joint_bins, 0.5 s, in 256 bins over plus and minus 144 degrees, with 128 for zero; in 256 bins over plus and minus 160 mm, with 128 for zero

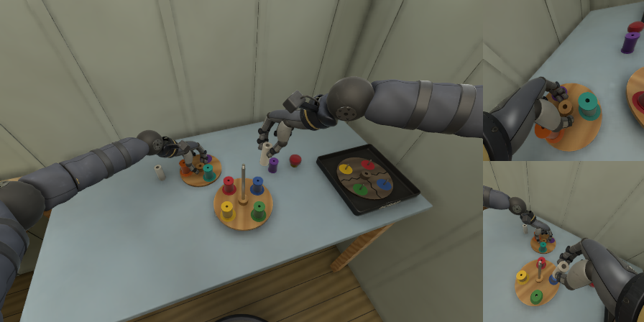R joints 103 47 -104 114 82 -42 54, 512 -64 251, -15 33 -93, 91 42 0, 15, tips 15 31 124, 23 60 125, 6 62 125, -10 42 57, -22 42 51. L joints 63 36 -82 68 86 -35 9, 649 154 27, -12 -29 -95, -93 37 0, 38, tips 15 -20 125, 24 -73 125, 6 -73 125, -10 -40 66, -21 -40 60. Torso joints 720. Base. Head 0 48. Camera 129 0 629, 67 0 -74, 0 -100 0

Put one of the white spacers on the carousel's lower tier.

130 122 129 129 125 126 137 1 128 128 128 128 128 128 128 128 128 128 128 128 128 128 128 128 128 128 128 128 128 128 100 128 128 128 128 128 128 128 128 128 128 128 128 128 128 128 128 128 128 128 128 128
